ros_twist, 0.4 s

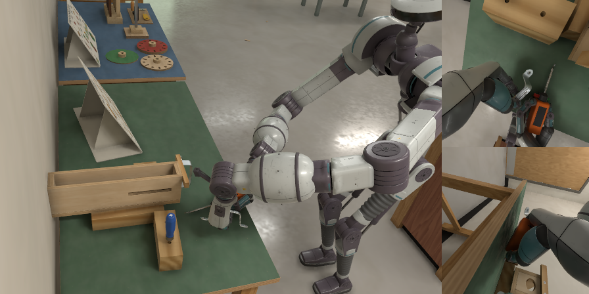R 758 178 832, 92 11 -39, -11 99 2, 36, tips 26 30 154, 30 87 155, 5 85 154. L 775 269 879, -49 -63 -61, -27 -55 79, 2, tips 22 -47 153, 29 -69 155, 6 -69 154. Base. Camera 1146 1197 1888, -26 -76 -60, -97 23 13

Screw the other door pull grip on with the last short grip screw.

right_twist: {linear: {x: 0.011, y: -0.001, z: -0.001}, angular: {x: 0.00, y: 0.00, z: 0.00}}
right_gripper: {position: 0.020}
right_thumb: {thumb_x: 0.000, thumb_y: 0.000, thumb_z: 0.000}
right_index: {index_x: 0.000, index_y: 0.000, index_z: 0.000}
right_middle: {middle_x: 0.000, middle_y: 0.000, middle_z: 0.000}
left_twist: {linear: {x: 0.021, y: 0.010, z: 0.003}, angular: {x: 0.00, y: 0.00, z: 0.00}}
left_gripper: {position: 0.000}
left_thumb: {thumb_x: 0.000, thumb_y: 0.000, thumb_z: 0.000}
left_index: {index_x: 0.000, index_y: 0.000, index_z: 0.000}
left_middle: {middle_x: 0.000, middle_y: 0.000, middle_z: 0.000}
cmd_vel: {linear: {x: 0.000, y: 0.000}, angular: {z: 0.000}}
